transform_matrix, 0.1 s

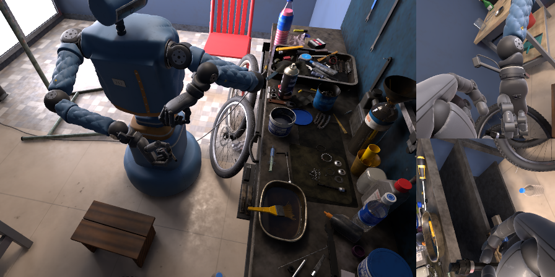R 509 314 97, -26 96 8, 54 21 -81, 0, tips 15 37 106, 24 53 109, 6 45 63, -14 43 56. L 459 320 196, 27 -2 -96, -58 79 -18, 15, tips 17 -24 107, 26 -68 109, 6 -44 75, -13 -40 67. Camera 1057 563 876, -63 -13 -76, -20 98 0
right matrix: 0.797 0.544 -0.261 0.509 0.169 0.215 0.962 0.314 0.579 -0.811 0.079 0.097; gripper: 0.000; thumb: 0.015 0.037 0.106; index: 0.024 0.053 0.109; middle: 0.006 0.045 0.063; ring: -0.014 0.043 0.056
left matrix: -0.769 -0.581 0.267 0.459 -0.607 0.794 -0.022 0.320 -0.199 -0.179 -0.963 0.196; gripper: 0.015; thumb: 0.017 -0.024 0.107; index: 0.026 -0.068 0.109; middle: 0.006 -0.044 0.075; ring: -0.013 -0.040 0.067

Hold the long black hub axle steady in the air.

right matrix: 0.699 0.642 -0.314 0.508 0.178 0.270 0.946 0.312 0.693 -0.717 0.074 0.094; thumb: 0.023 0.052 0.098; index: 0.023 0.035 0.094; ring: -0.013 0.043 0.056
left matrix: -0.742 -0.638 0.207 0.468 -0.654 0.756 -0.012 0.320 -0.149 -0.145 -0.978 0.200; index: 0.026 -0.068 0.108; middle: 0.006 -0.043 0.075
